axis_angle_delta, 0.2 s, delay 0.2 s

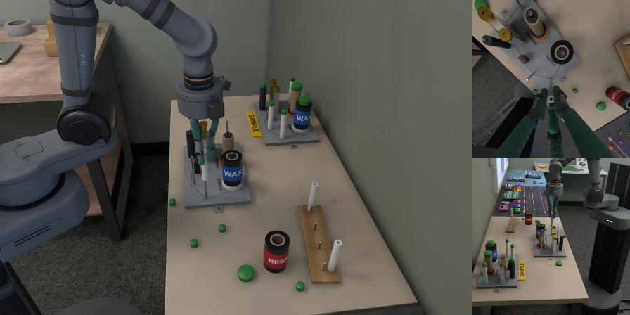R 425 -138 156, 0 1 -100, 83 -56 0, 14. Base. Camera 11 -723 718, 52 58 -62, 75 -66 0

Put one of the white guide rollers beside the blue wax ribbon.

position: 0.0 0.0 -6.0; gripper: 0.7
base: 0.0 0.0 0.0
